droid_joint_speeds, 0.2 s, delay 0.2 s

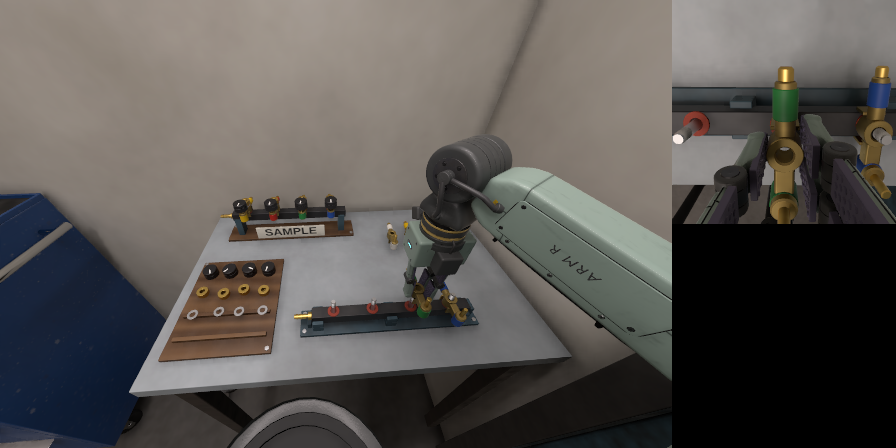R joints 119 104 -61 128 -60 102 30, 428 -249 102, 1 0 -100, -23 -97 0, 22. Torso joints 586. Base. Camera 237 -26 468, 73 -23 -64, -30 -95 0

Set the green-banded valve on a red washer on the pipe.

[0.00, 0.00, 0.00, 0.00, 0.00, 0.00, 0.00, 0.88, 0.000, 0.000, 0.000, 0.00]
